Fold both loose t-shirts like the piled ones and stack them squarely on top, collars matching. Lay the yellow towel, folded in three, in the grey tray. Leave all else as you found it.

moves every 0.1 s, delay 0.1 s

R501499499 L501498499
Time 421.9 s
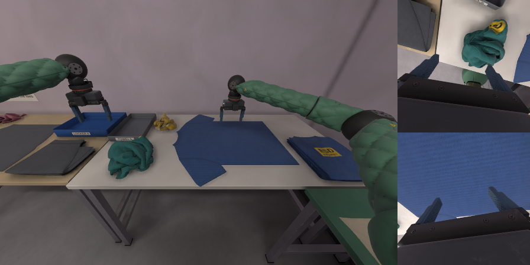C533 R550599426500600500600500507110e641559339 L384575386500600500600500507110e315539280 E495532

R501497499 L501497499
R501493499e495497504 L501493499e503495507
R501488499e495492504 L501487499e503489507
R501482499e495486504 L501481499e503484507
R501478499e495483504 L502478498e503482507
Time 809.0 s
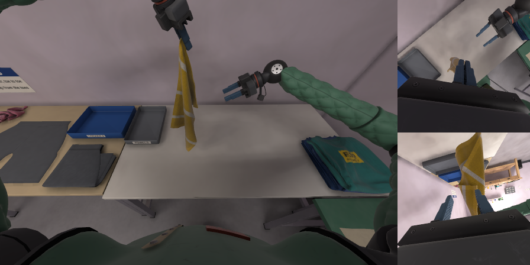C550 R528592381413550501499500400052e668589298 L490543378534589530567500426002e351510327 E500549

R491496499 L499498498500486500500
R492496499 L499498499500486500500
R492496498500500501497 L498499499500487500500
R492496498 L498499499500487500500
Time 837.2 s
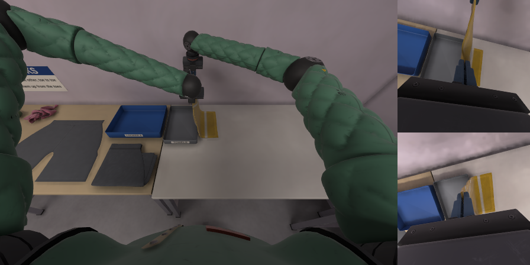C550 R493607451501597525600500498003e592558358 L492609402501570572600500498002e377519346 E500549

hold
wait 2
R492497499 L493497499
R484495499 L484495498e486502493
R478494498 L478494498e482501490
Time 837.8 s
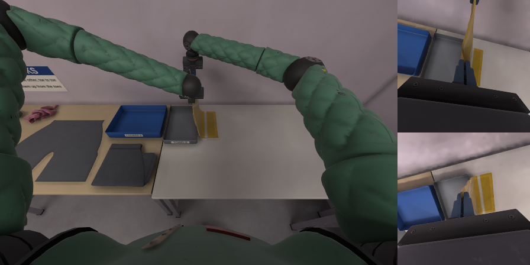C550 R490607451500597525600500498003e589558359 L489608402501570572600500498002e373519345 E500549

R479493498 L478494498e482501490
R479494499 L479494498e482502490
R481494499 L480494499e483503490
R480494499 L481494499e483503490
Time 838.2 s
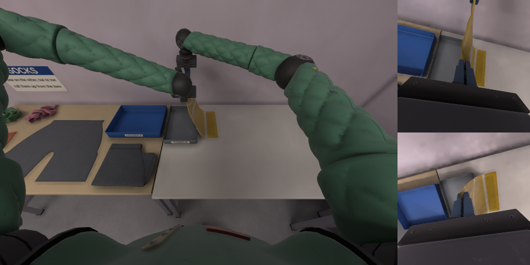C550 R481605451501597525600500498003e582557361 L480606402502570572600500498002e365518339 E500549

R481494499 L481495499e483504490
R481497499 L482497499e485505491
R483501499 L483501498e486507492
R484503499 L483503498e486508492
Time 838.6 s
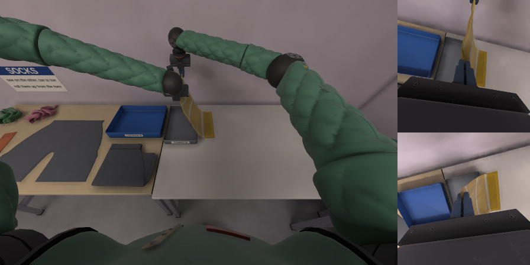C550 R474604452501597525600500498003e575557362 L473606402502570572600500498002e358519334 E500549

R484503498 L484504499e487508493
R483503498 L483503499e489508493
R483502498 L484503499e488509493
R483502498 L483503499e487509492
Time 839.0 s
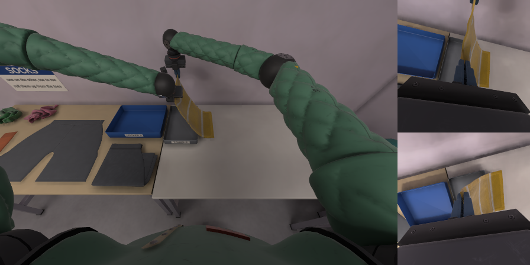C550 R466606452501597525600500498003e568557363 L465607402501570572600500498002e352520330 E500549

R485503499 L484504499e489508493
R490508499 L490507498e495509498
R496512499 L496512498e499511503
R500514499 L500514499e502512506
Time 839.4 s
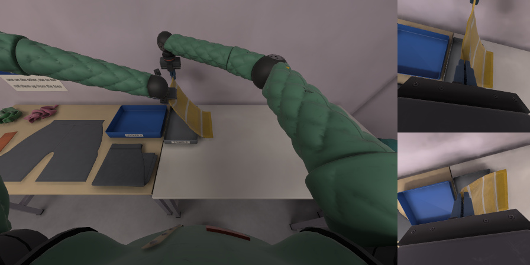C550 R461610452501597525600500498003e564559363 L460611402502570572600500498002e349523328 E500549

R500514499 L501514500e502512506
R499513499 L500514499e503513506
R499514498 L499515498e502514506
R501516498 L500516498e503514507
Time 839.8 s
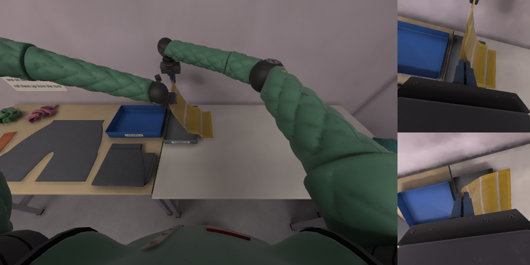C550 R460616452501597525600500498003e563562363 L459617402501570572600500498002e349527329 E500549

R503518498 L502518498e506514509
R504520498 L505520498e506515510
R505518499 L505519499e507515510
R504519499 L504519499e508516510
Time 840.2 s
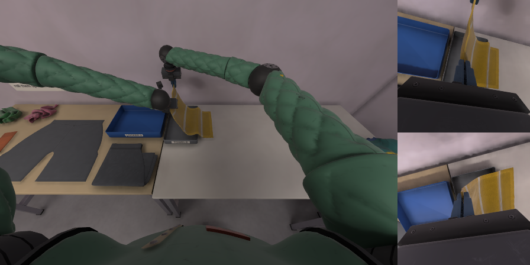C550 R461625452501597525600500498003e564567363 L460627402501570572600500498002e351532332 E500549

R504519498 L504519499e506516509
R503519498 L504519499e506516509
R503518499 L503519498e508516509
R501517498 L501517498499500500500e506511507
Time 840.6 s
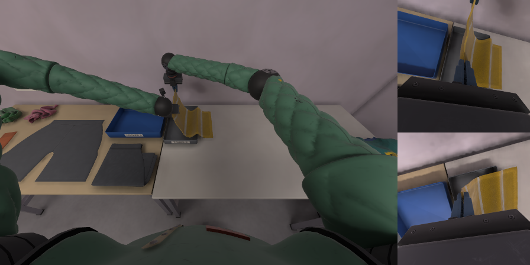C550 R462633452501597525600500498003e564571362 L461634402501570572600500498002e353537335 E500549

R499516498 L499516498497500500500
R497514499 L497514498496500500500
R496514499 L496515498496500500500e495520499
R496515499 L496516498497500500500e494528498
